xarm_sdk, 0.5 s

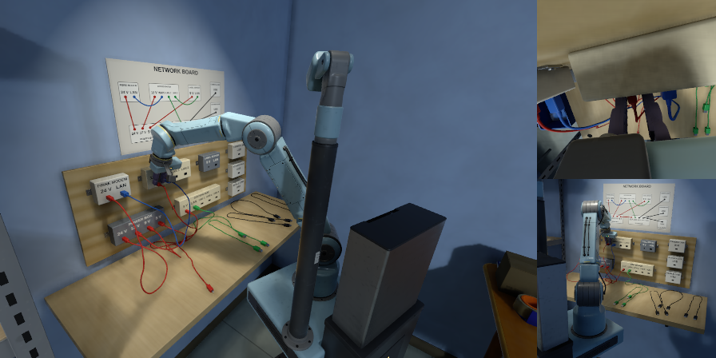R 513 416 1146, 34 19 -92, 38 -92 -5, 19. Base. Camera -395 556 1496, 76 -54 -36, -56 -83 6
arm.set_servo_cartesian([512.6, 415.6, 1145.6, -177.0, -23.0, 21.5])
arm.set_gripper_position(221)
base.move(0.0, 0.0, 0.0)

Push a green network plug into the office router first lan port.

arm.set_servo_cartesian([462.1, 379.1, 1162.6, -177.4, -23.3, 34.3])
base.move(0.0, 0.1, 0.0)
